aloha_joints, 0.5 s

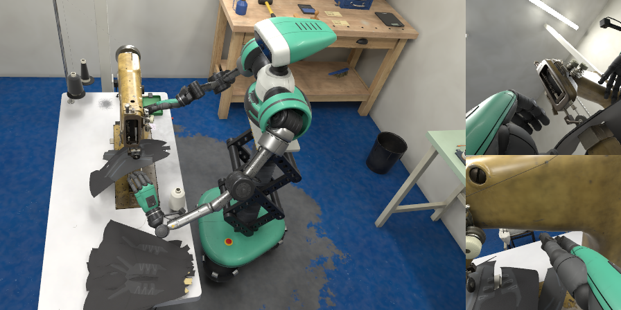R joints 32 25 -47 124 4 -79 101, 490 10 249, 34 61 -71, 88 -48 1, 23, tips 58 100 78, 27 138 102, 4 139 114, -17 137 105, -41 117 91. L joints 35 28 -11 38 -28 89 67, 560 261 195, 48 -86 -16, -8 15 -99, 35, tips 15 -22 124, 21 -72 126, 4 -72 125, -12 -72 122, -28 -74 109. Torso joints 305. Base. Camera 540 1251 1367, -22 -67 -71, -98 15 16
[0.609, 0.486, -0.197, 0.656, -0.496, 1.549, 1.162, 0.36, 0.015, -0.022, 0.124, 0.021, -0.072, 0.126, 0.004, -0.072, 0.125, -0.012, -0.072, 0.122, -0.028, -0.074, 0.109, 0.561, 0.442, -0.813, 2.158, 0.066, -1.373, 1.759, 0.24, 0.058, 0.100, 0.078, 0.027, 0.138, 0.102, 0.004, 0.139, 0.114, -0.017, 0.137, 0.105, -0.041, 0.117, 0.091, 0.305, 0.000, 0.000, 0.000]

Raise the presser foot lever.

[0.609, 0.487, -0.197, 0.656, -0.496, 1.549, 1.161, 0.36, 0.015, -0.022, 0.124, 0.021, -0.071, 0.126, 0.004, -0.072, 0.125, -0.012, -0.073, 0.122, -0.027, -0.074, 0.109, 0.561, 0.442, -0.813, 2.158, 0.067, -1.373, 1.759, 0.00, 0.033, 0.080, 0.094, 0.029, 0.110, 0.122, 0.005, 0.040, 0.065, -0.010, 0.036, 0.063, -0.022, 0.037, 0.058, 0.305, 0.000, 0.000, 0.000]
